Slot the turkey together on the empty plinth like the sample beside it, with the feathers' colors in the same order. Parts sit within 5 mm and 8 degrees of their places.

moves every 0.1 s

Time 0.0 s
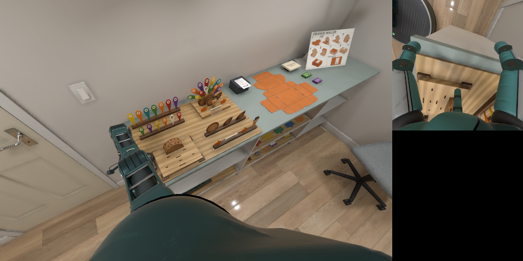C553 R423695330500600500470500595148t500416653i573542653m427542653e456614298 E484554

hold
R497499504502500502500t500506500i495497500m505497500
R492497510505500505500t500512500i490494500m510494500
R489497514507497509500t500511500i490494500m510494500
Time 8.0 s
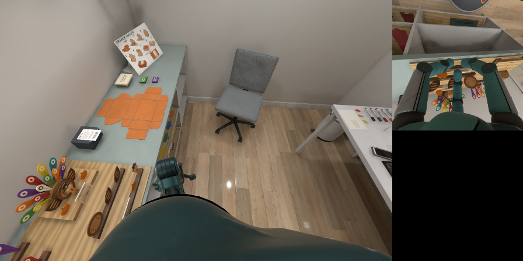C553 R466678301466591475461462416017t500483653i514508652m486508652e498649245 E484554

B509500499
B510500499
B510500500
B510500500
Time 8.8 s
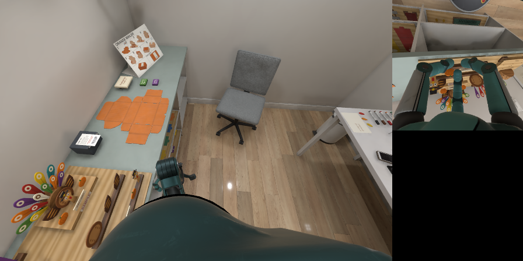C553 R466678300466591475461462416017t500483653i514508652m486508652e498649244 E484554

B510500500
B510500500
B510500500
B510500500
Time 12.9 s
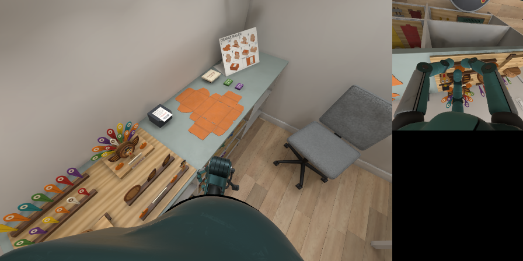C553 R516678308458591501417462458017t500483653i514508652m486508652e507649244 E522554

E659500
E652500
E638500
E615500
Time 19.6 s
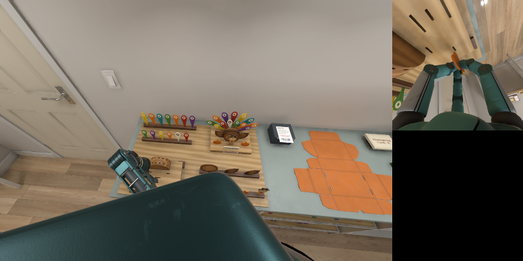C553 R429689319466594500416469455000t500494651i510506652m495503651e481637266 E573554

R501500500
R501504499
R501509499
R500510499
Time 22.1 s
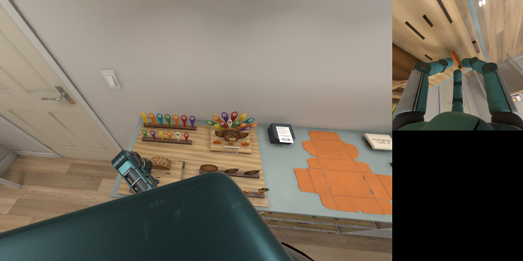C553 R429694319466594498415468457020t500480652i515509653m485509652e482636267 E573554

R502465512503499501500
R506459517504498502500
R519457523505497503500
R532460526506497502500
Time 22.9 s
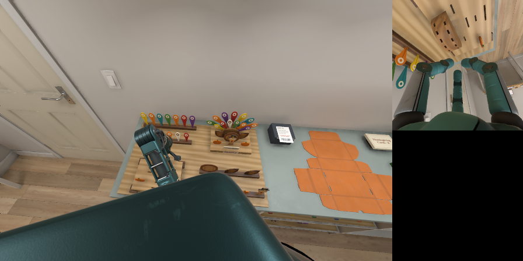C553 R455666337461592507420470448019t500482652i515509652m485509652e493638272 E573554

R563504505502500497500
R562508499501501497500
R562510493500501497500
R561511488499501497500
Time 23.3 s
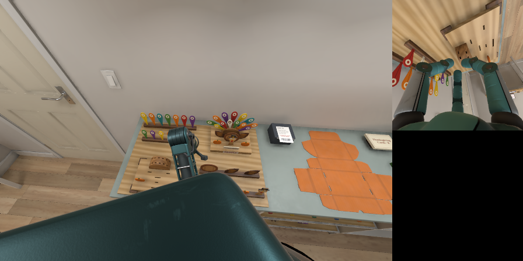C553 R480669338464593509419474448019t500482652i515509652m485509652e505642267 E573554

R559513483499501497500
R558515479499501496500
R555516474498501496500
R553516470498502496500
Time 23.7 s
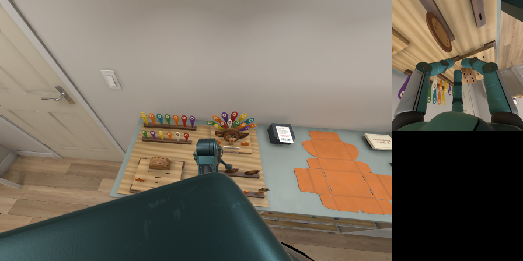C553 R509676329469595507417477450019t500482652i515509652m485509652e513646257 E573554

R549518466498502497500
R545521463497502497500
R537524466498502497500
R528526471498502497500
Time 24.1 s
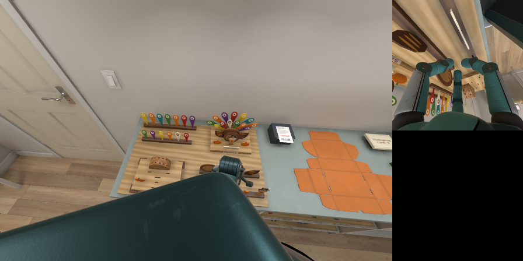C553 R528683316472596505415478453019t500482652i515509652m485509652e515649243 E573554

R516528480
R507526489
R502520496
R500513499
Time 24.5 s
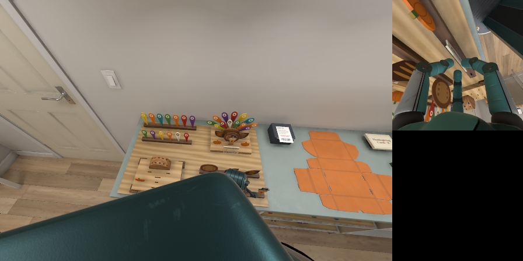C553 R534695308474596504414479454019t500482652i515509652m485509652e514649236 E573554

R500511500
R500511500
R500507500
hold
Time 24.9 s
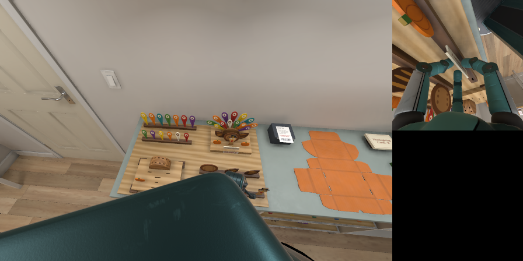C553 R534700308474597504414479454019t500482652i515509652m485509652e514649235 E573554

hold
R500500500t500503500i498499500m502499500
R500501500t500505500i496498500m504498500
hold
Rt500505500i496498500m504498500
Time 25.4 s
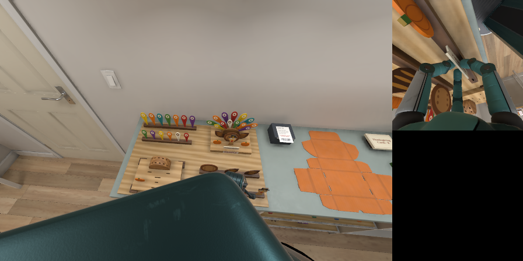C553 R534700308474597504414479454011t500487652i512507652m488507652e514649235 E573554

R500498500t500505500i496498500m504498500
R500495500t500505500i496498500m504498500
R500492500t500500499i500500499m505497500
R500488500t500499499i500500499m505497499
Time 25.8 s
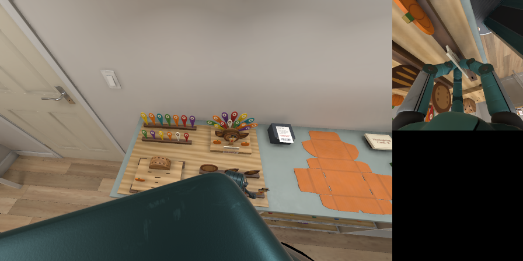C553 R534697308475597504414479454006t500490652i512507653m491505653e514649235 E573554

R500485500m506497499
R499482501t500513494i483490491m515492490
R493482504499500501500t500524486i470482477m527484476
R485484509499500502500t500531478i461478464m535480463
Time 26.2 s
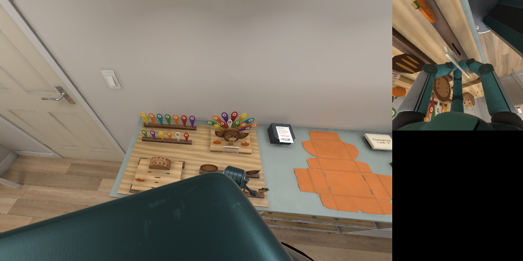C553 R532690309474596504414478454000t500493651i510506652m495503651e514649238 E573554

R473489514499499502500
R462493518498499503500
R452496519497500503500
R445498518497500502500
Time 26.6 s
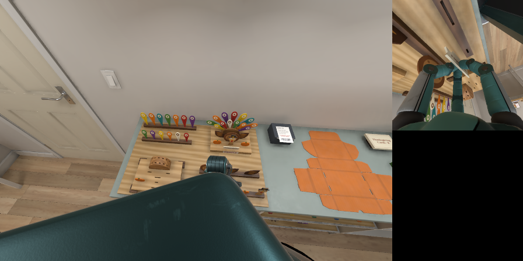C553 R514687316471596500415474455000t500494650i510506652m495503651e514649245 E573554

R441499515498499502500
R440499511498500502500
R440499506498500501500
R440499502499500500500
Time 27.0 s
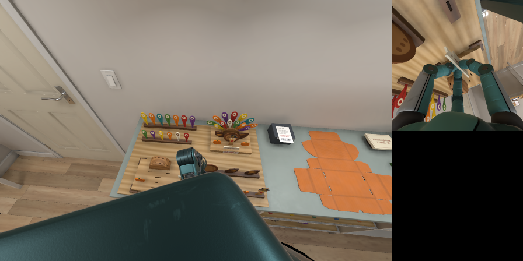C553 R487687320470595497415472455000t500494650i510506652m495503651e509647253 E573554

R440500497
R440500493500500499500
R444501489
R450502486500501499500
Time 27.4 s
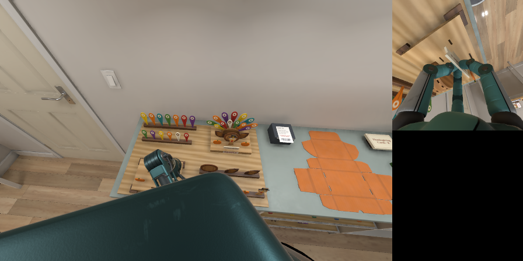C553 R464687317472596498415474455000t500494650i510506652m495503651e500645257 E573554

R459504486501501499500
R468506488501500499500
R480509491
R490510495500500500500
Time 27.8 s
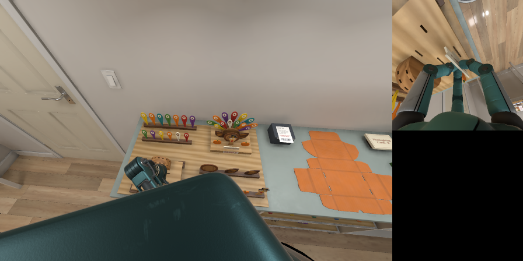C553 R450690311474597499414476456000t500494650i510506652m495503651e494644257 E573554

R496507498
hold
hold
hold
R502504499500502503500
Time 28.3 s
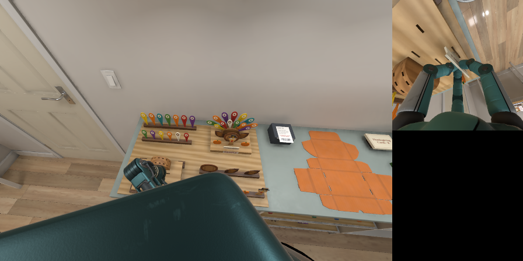C553 R449692310474597499414476456000t500494650i510506652m495503651e494644257 E573554

R502507499499504506500
R502508500499503504500
R501508500
R500507500
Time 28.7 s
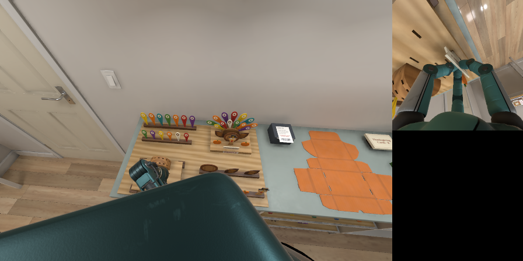C553 R449695310469595499413471459000t500494650i510506652m495503651e496645255 E573554

R499505500
R500503500
hold
hold
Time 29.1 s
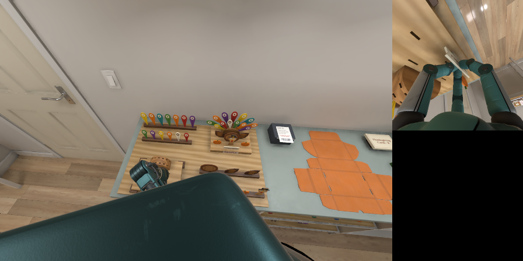C553 R449696310469595499413471459000t500494650i510506652m495503651e496645255 E573554

hold
R500504500
R500508500
R500509500
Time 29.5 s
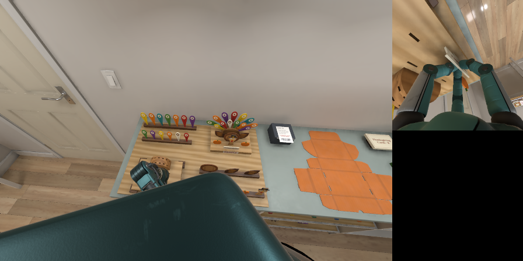C553 R449698311469595499413471459000t500494650i510506652m495503651e496645255 E573554

R500507500
R500504500
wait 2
Rt500525482i466480469m531482469
R500500500t500512492i479488485m517490485
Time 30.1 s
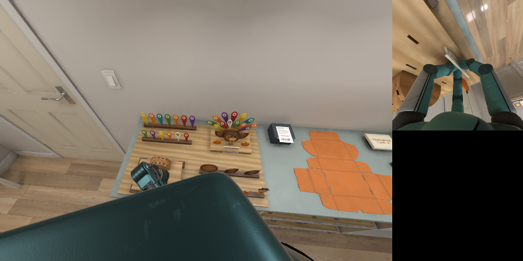C553 R449700311469595499413471459000t500494650i510506652m495503651e496645255 E573554

Rt500495500i498499498m498501498
R500499500t500489502i505503501m490506501
R500495500t500489503i506503501m490506502
R501489500t500490503i505503501m490506503
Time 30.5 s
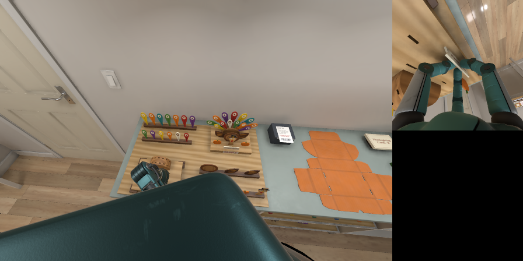C553 R449699310469595499413471459009t500487651i512507652m490506651e496645255 E573554

R502482503t500497501i502501500m496502501
R505476507t500501500m499500500
R514473515500500501500t500502499
R525474522500499502500
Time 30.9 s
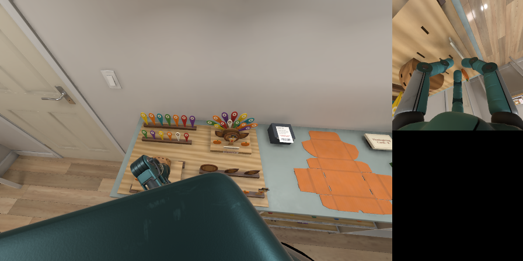C553 R453689314468595499413471459019t500482653i515509653m484509653e496644258 E573554

R538478528
R548482530500499501500
R554486528
R556489525500499500500
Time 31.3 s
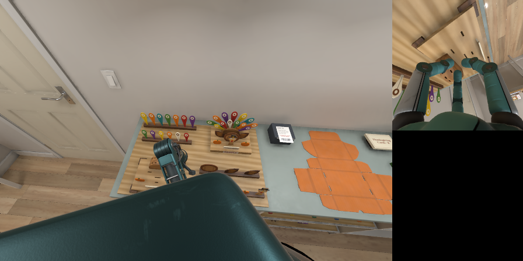C553 R469681325466594499415469458019t500483652i515509652m484509652e501643263 E573554

R558491521
R560493517500499499500
R561495512500499498500
R561496508501499498500
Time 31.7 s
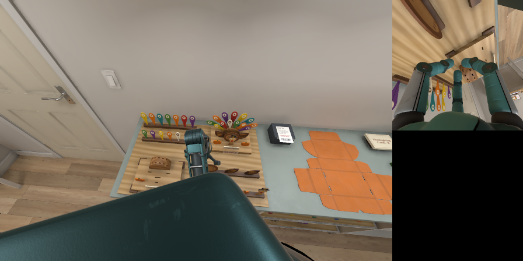C553 R498678335467594497415469457019t500483652i515509652m484509652e510643268 E573554

R562497504501500498500
R562498501501500497500
R561501496501500496500
R560504493501500496500
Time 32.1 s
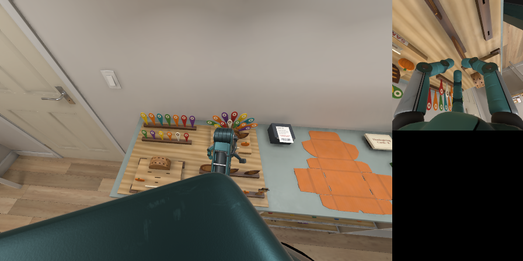C553 R526677336470595499415473456019t500483652i515509652m484509652e519642269 E573554

R553510491500500497500
R542516492500500497500
R527522493
R513524495
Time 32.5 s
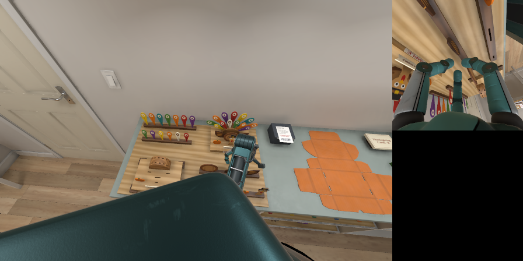C553 R544684333473596499414475456019t500483652i515509652m484509652e524643266 E573554

R505523498
R501520500
R500517500
R499513500
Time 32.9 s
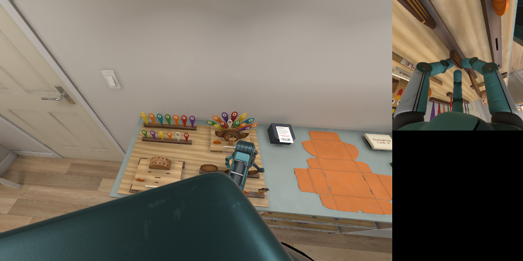C553 R546692332473596499414476456019t500483652i515509652m484509652e524644264 E573554

R500507500
hold
hold
hold
Rt500505500i496497500m504498500
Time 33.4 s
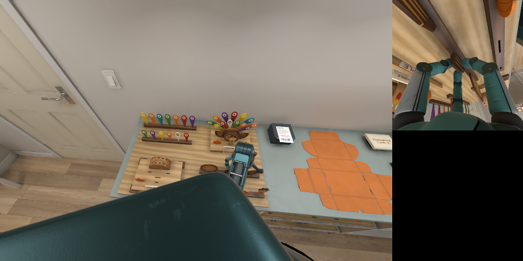C553 R546695332474596499414476456019t500483652i515509652m484509652e524644264 E573554

R500501500
Rt500505500i496497500m504497500
Rt500505500i495497500m505497500
R500498500t500505500i495497500
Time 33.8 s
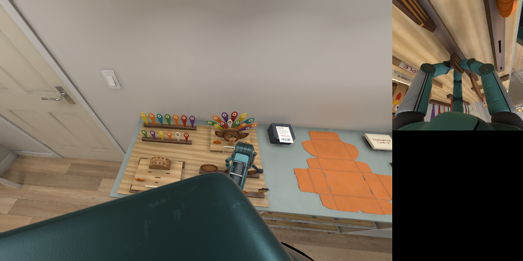C553 R546695332474596499414476456009t500488652i511507653m489507653e524644264 E573554

R500495500t500503500i499500500m505497500
R500492500t500499500i500500499m506497500
R500489500m506497499
R500484500t500513493i481489489m515491489
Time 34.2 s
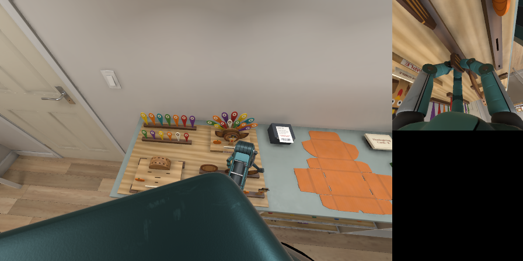C553 R546692332474596499414476456006t500489653i512507654m492504654e524644264 E573554

R499481501t500525484i467481475m527484475
R496479504501502501500t500532476i459477461m535480462
R492478509502504502500t500530478i461477462m534480464
R484477517504507506500
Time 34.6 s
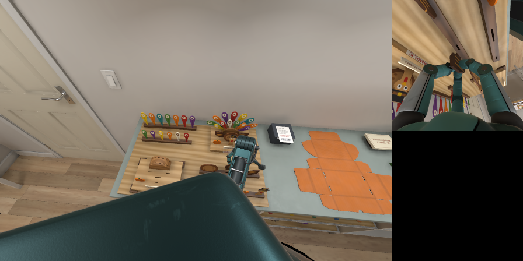C553 R545684334473596501413476457000t500494651i510506652m495503651e524643267 E573554

R475478524507511509500
R467478531508515512500
R461479535508518514500
R459478536508519515500
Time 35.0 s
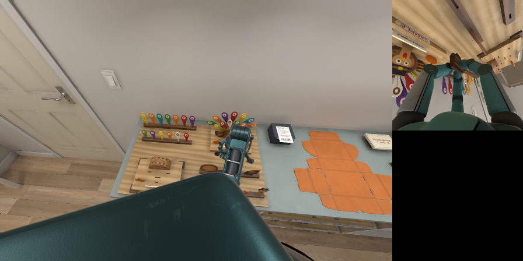C553 R532674346461590517410466471000t500494651i510506652m495503651e523640273 E573554

R458478536508520516500
R458478535507521518500
R457478535506522519500
R457478533504523519500
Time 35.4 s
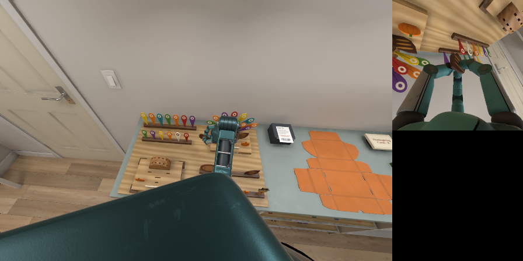C553 R510663364447573543418443497000t500494651i510506652m495503651e519637279 E573554

R455477532503525520500
R453477531501527522500
R453477529498529524500
R452480524495532525500
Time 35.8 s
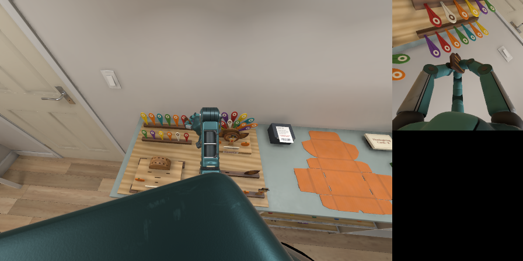C553 R489652378448556565445420525000t500494651i510506652m495503651e512633285 E573554

R451483520492534525500
R451488513489535524500
R453493505486535523500
R454500495483534521500
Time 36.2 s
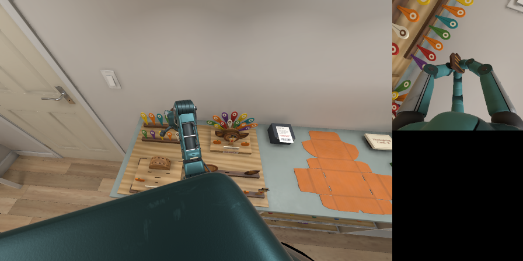C553 R468647383468553578497417555000t500494651i510506652m495503651e501629289 E573554

R455505487480534519500
R456510477478534516500
R458514469476533513500
R460517462475531510500
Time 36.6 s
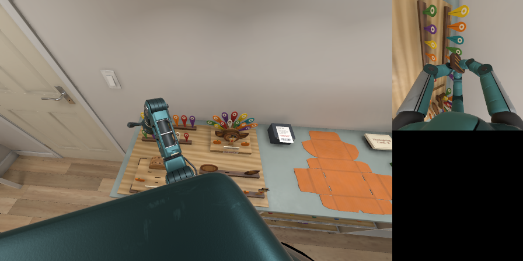C553 R449651373492573568547443567000t500494651i510506652m495503651e488624291 E573554

R464518458476529507500
R468520454476527504500
R472521453477524501500
R477524452478522499500
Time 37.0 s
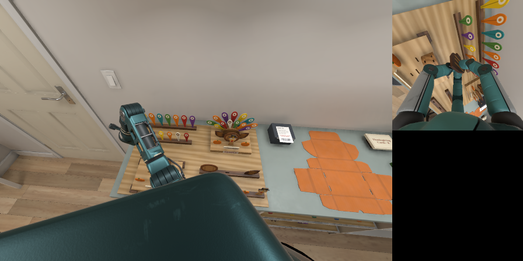C553 R435661353510592537576469557000t500494651i510506652m495503651e478621289 E573554

R481528453479520497500
R489533459482516495500
R497536467486511495500
R504535477490506496500
